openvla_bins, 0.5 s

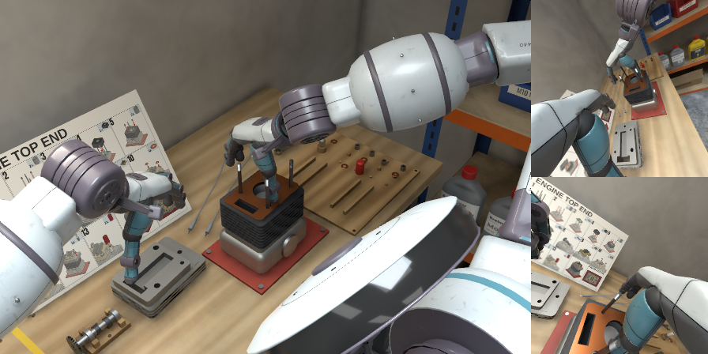R -26 -3 1216, -4 71 70, -60 -57 55, 110, tips 20 -6 153, 30 124 154, 5 125 154. L -186 104 1026, 1 76 65, -28 62 -73, 119, tips 21 31 142, 30 -147 143, 6 -148 143. Base. Camera 1786, -1 -76 -65

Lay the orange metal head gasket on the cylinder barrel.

131 127 130 128 128 128 246 129 127 129 128 128 128 128 128 128 128 128 128 128 128 128 255 128 128 128 128 128 128 128 128 128 128 128 128
